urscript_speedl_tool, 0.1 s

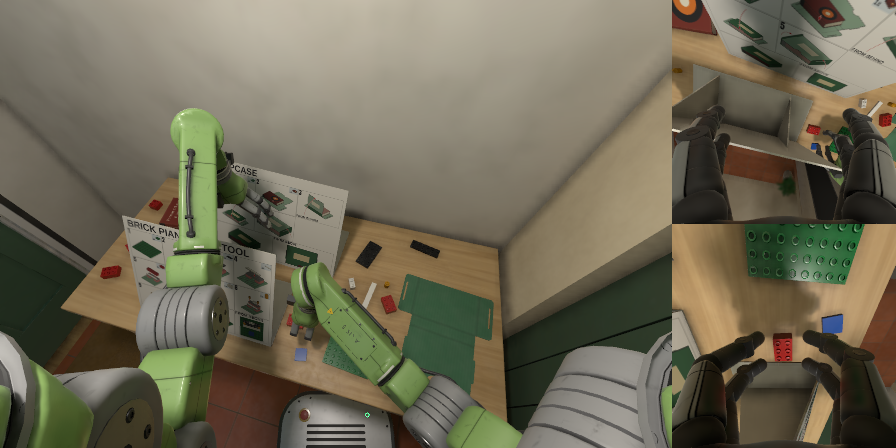R -80 788 239, -14 99 4, -23 0 -97, 42, tips 18 -29 147, 18 29 147, -18 29 147, -18 -29 147. L -237 572 415, 0 100 1, 100 0 0, 126, tips 18 74 147, 18 -74 147, -18 -74 147, -18 74 147. Base. Head 0 55. Camera 859, 0 82 57, 100 0 0

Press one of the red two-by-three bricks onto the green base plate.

speedl(in_tool([-0.048, -0.008, -0.003, 0.00, 0.00, 0.00]), a=5) # right
rq_move(171) # right
set_thumb([0.000, 0.000, 0.000]) # right
set_index([0.000, 0.000, 0.000]) # right
set_middle([0.000, 0.000, 0.000]) # right
set_ring([0.000, 0.000, 0.000]) # right
speedl(in_tool([0.000, 0.000, 0.000, 0.00, 0.00, 0.00]), a=5) # left
rq_move(0) # left
set_thumb([0.000, 0.000, 0.000]) # left
set_index([0.000, 0.000, 0.000]) # left
set_middle([0.000, 0.000, 0.000]) # left
set_ring([0.000, 0.000, 0.000]) # left
set_base([0.000, 0.000, 0.00])
set_head([0.00, 0.00])
